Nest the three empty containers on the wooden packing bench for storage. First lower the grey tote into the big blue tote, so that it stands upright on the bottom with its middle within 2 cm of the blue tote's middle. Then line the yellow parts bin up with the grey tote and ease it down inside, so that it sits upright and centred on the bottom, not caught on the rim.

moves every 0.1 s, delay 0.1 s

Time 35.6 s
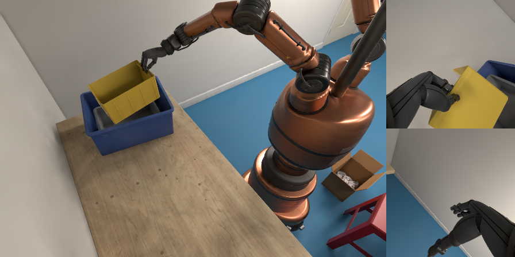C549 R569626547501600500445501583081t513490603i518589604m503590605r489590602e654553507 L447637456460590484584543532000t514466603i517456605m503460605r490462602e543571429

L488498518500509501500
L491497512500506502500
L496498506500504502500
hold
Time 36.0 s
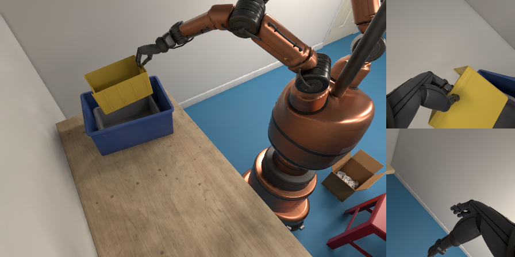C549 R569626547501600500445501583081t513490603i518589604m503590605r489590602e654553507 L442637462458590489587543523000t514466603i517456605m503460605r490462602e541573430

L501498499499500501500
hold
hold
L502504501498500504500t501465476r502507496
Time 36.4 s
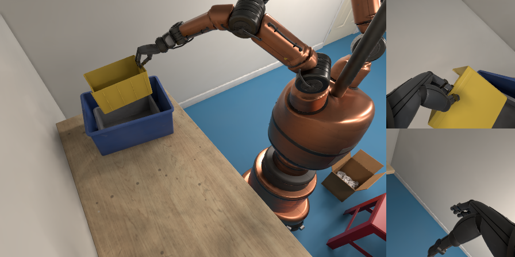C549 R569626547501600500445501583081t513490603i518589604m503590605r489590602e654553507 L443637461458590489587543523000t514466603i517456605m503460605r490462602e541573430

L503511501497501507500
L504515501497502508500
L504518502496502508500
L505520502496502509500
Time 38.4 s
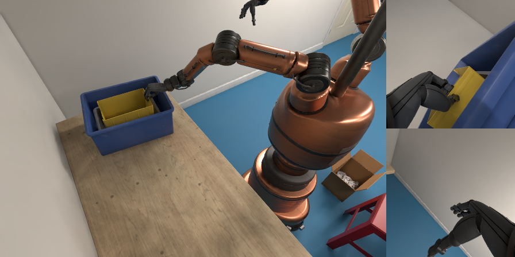C549 R569626547501600500445501583081t513490603i518589604m503590605r489590602e654553507 L443687462449585487583552518000t513467603i517456605m503460605r488462602e530605438

L499511499502500495500
L499507499502500495500
L499505499502500496500
L500504500502500496500
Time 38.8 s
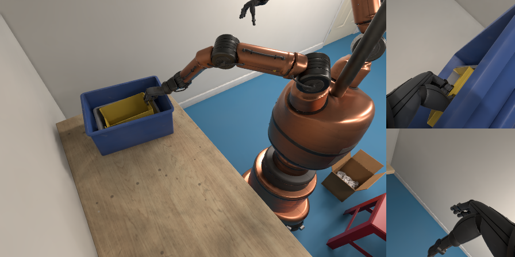C549 R569626547501600500445501583081t513490603i518589604m503590605r489590602e654553507 L442692461457590491588544520000t513466603i517456605m503460605r488462602e529607437

L501504500502500496500
L500503499502500497500
L500503499501500497500
L500504499501500496500
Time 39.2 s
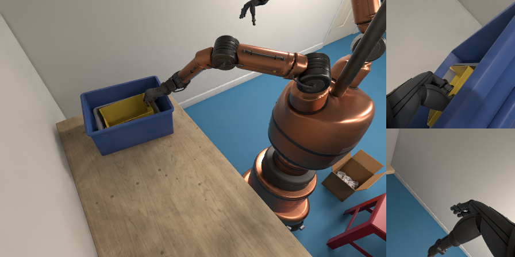C549 R569626547501600500445501583081t513490603i518589604m503590605r489590602e654553507 L442694461463593494590538521000t513466603i517456605m503460605r488462602e529608436

L500503500502500496500
L500502500502500497500
L500502500501500498500
L500503500501500498500
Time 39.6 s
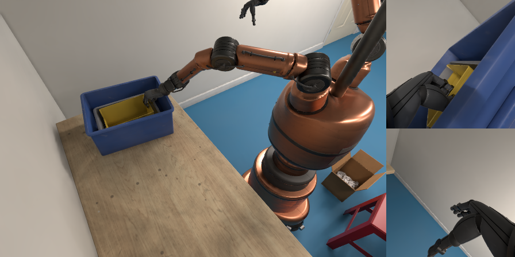C549 R569626547501600500445501583081t513490603i518589604m503590605r489590602e654553507 L442695461467594496592533522000t513467603i517456605m503460604r488463601e529609436

L500502499501500498500
L500501499
L500499500500500499500
L501499500
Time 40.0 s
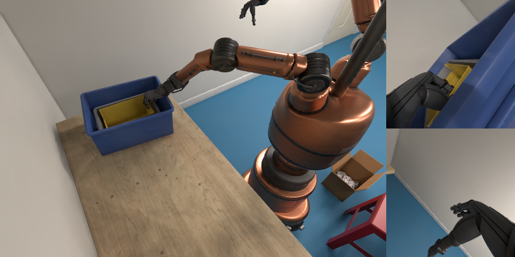C549 R569626547501600500445501583081t513490603i518589604m503590605r489590602e654553507 L442696461469595497593530522000t513467603i517457605m503460604r488463601e529609435

hold
Lt500472484i498520489m501511493r502505497
L500500500t499489496i500507497m500504498r501501499
Lt500501500i500499500m500499500r500499500
L500499500t499503500i500497500m500497500r499497500
L500497500t499504500i500495500m500495500r499495501
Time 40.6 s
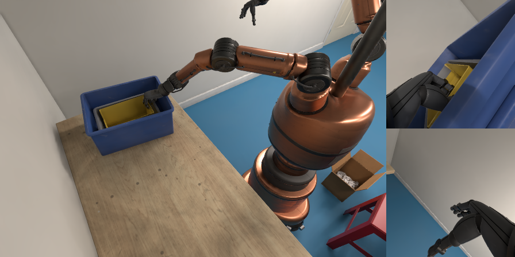C549 R569626547500600500445501583081t513490603i518589604m503590605r489590602e654553507 L442696461470595497593530522000t514469603i518455605m503459605r488462601e529609436

L501494500t499507501i500493500m500488500r499487500
L501489500t499508501m500490500r500488501
L501483499t500503501
L500478499t500499500r501496500
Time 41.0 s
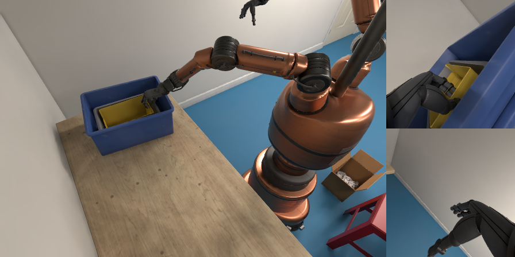C549 R569626547501600500445501583081t513490603i518589604m503590605r489590602e654553507 L442693461470595497593530522015t512476604i518448605m503448605r487450602e529605435

L500478500t500498500r502498500
L500480500m500500501e502487493
L501487500e501492494
Le501496498
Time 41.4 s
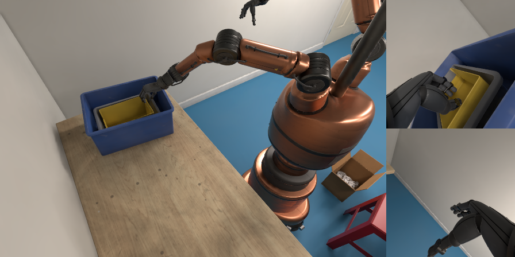C549 R569626547501600500445501583081t513490603i518589604m503590605r489590602e654553507 L442684461470595497593530522015t512474604i518447605m503447605r489447602e530600433

hold
hold
hold
hold
L500487500t500512500i500488500m500488500r500488500
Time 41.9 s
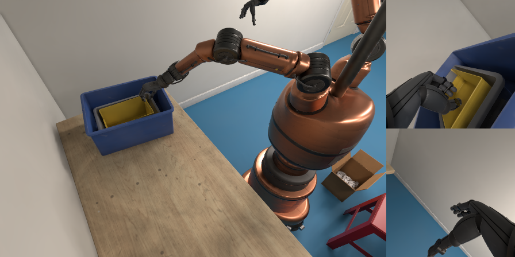C549 R569626547501600500445501583081t513490603i518589604m503590605r489590602e654553507 L442684461470595497593530522015t512474604i518447605m503447605r490447602e530600433

L501473499t500524500i500476500m500480500r500475500
L505462499t500534499i500467499m500467500r500470501
L510456498i500475499m500474500r500477500
L517455495m500484499r500487499
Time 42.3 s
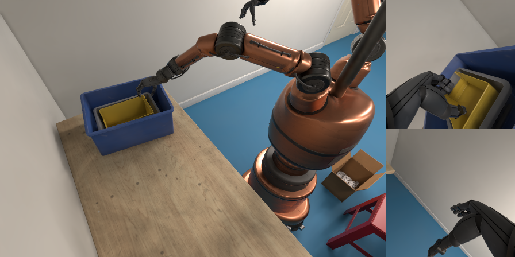C549 R569626547501600500445501583081t513490603i518589604m503590605r489590602e654553507 L443672461469595497593530522070t512502605i518418606m503420607r489420604e534588431

L523458493r500493499
L526463492
L527469493
L522476494
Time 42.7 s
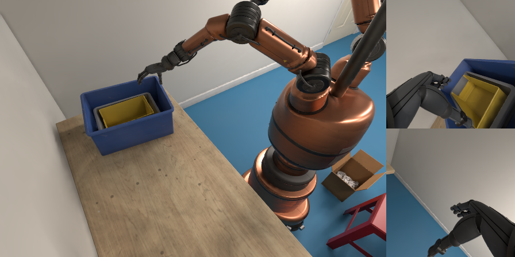C549 R569626547501600500445501583081t513490603i518589604m503590605r489590602e654553507 L453654458469595497593531522081t512510603i518412605m503410605r489410603e542571426

L516483496
L509491498
L503497499
hold
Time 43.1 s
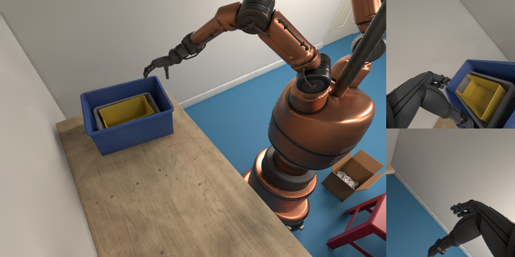C549 R569626547501600500445501583081t513490603i518589604m503590605r489590602e654553507 L459648457469595497593530522081t512510603i518412605m503410605r489410603e546567424

hold
L500500500501500500500
hold
hold
hold
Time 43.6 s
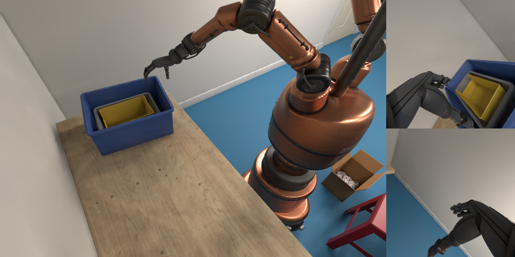C549 R569626547501600500445501583081t513490603i518589604m503590605r489590602e654553507 L459648457470595498593530522081t512510603i518412605m503410605r489410603e546567424

hold
hold
hold
hold
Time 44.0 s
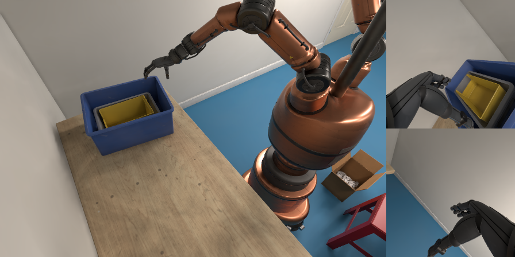C549 R569626547501600500445501583081t513490603i518589604m503590605r489590602e654553507 L459648457469595498593530522081t512510603i518412605m503410605r489410603e546567424

hold
hold
hold
hold
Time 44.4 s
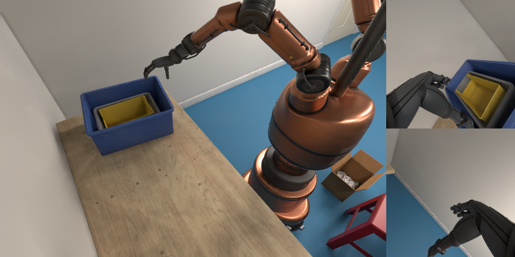C549 R569626547501600500445501583081t513490603i518589604m503590605r489590602e654553507 L459648457469595498593530522081t512510603i518412605m503410605r489410603e546567424

done
